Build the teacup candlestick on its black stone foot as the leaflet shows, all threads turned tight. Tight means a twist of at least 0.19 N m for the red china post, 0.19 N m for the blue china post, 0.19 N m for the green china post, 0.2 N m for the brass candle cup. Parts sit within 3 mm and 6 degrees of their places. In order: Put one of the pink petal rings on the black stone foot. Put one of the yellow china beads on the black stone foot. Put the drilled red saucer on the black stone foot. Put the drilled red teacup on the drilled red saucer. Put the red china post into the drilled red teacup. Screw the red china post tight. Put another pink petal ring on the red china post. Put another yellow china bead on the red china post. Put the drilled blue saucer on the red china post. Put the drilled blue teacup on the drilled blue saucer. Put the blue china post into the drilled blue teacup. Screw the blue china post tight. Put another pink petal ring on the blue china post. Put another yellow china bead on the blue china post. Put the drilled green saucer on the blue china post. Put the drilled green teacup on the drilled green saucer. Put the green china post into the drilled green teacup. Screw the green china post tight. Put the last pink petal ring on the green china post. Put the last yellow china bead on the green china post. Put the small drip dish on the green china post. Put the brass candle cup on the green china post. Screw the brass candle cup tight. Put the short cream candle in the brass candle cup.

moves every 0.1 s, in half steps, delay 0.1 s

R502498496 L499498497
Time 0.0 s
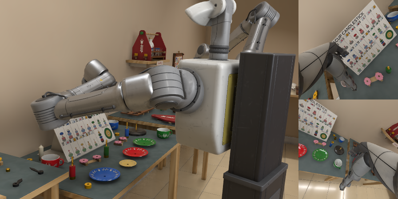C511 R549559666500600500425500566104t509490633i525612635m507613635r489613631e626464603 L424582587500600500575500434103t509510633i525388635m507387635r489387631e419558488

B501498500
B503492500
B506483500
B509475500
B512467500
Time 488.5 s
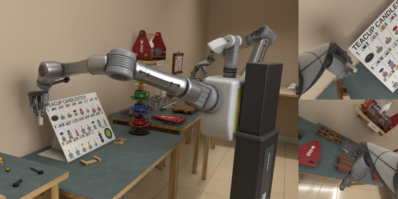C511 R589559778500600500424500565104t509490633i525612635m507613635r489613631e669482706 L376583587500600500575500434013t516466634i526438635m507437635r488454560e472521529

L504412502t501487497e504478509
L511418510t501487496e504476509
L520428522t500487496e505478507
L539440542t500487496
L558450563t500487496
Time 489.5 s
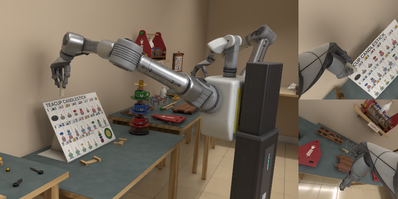C511 R589559778500600500424500565104t509490633i525612635m507613635r489613631e669482706 L397554611500600500575500434012t516466634i526438636m506437634r488454560e476512529

L574478583t501482494e493478530
L574478583501500498500t501482494e494476533
L574480583t501482494e493474539
L573480582t501482494e495472545
L573478582t501482494e495470549
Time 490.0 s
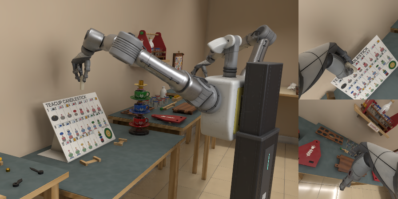C511 R589559778500600500424500565104t509490633i525612635m507613635r489613631e669482706 L416549633501600500575499434012t516466634i526438635m506437634r488454560e475506536

L574478583501500498500t500482494e495468554
L574478583t500482494e497466559
L573478582t500482494e498468564
L573478582t500482494e501468568
L573480582501500498500t500482494i497511496e504466572
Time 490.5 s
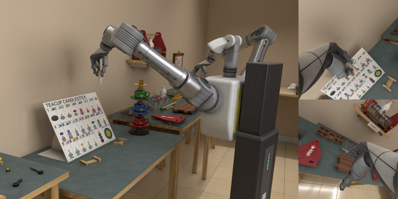C511 R589559778500600500424500565104t509490633i525612635m507613635r489613631e669482706 L435543656501600500576499434012t516466634i526438635m506437634r488454560e475497550

L574478583t500482494e508466576
L574478583t500482494e512468578
L573480580t500482494e515470580
L573478580501502498500t500482494e517470581
L573478580t500484495m500506498e522472583
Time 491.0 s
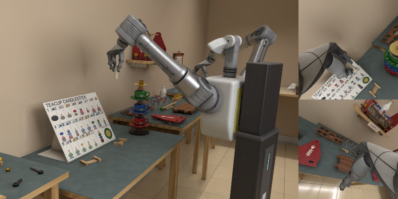C511 R589559778500600500424500565104t509490633i525612635m507613635r489613631e669482705 L455538678502600500576498434012t516466634i525438636m506437634r488454560e478488569

L571478581t500482494m500507497
L571480581t499488497i499509497m500504499
L571480581t499486496i499510496m500505498
L572480579t499488497i498509497m500504499e539482587
L571484577501500498500t499486496m500505498e544486585
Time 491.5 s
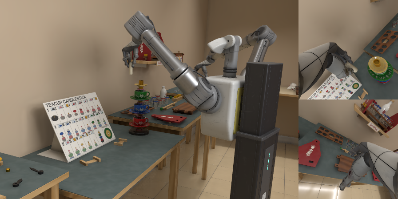C511 R589559778500600500424500565104t509490633i525612635m507613635r489613631e669482705 L474533701503600499575497434012t516466634i526438635m507437635r488454560e485482591

L568486573t499487496i498508497m500504498e541492582
L552496556t499487496
L535506538t499487496
L517526515t499487496
L505540503t499487496
